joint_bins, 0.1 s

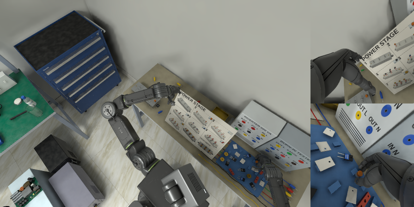R joints 76 61 -93 95 67 -40 24, 574 -278 22, 0 0 -100, 94 34 0, 27, tips 13 20 104, 20 59 106, 5 59 105, -8 34 55, -18 33 50. L joints 144 79 -116 120 89 -81 40, 448 330 313, 0 0 -100, -100 0 0, 81, tips 13 10 103, 18 -89 104, 3 -90 105, -11 -90 102, -24 -88 86. Torso joints 682. Base. Camera 37 14 1211, 30 37 -88, 69 -72 -7

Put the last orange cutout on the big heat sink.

128 128 128 128 128 128 128 62 128 131 128 128 126 128 128 124 128 128 128 128 128 128 128 128 128 128 128 128 128 128 255 128 128 128 128 128 128 128 128 128 128 128 128 128 128 128 128 128 128 128
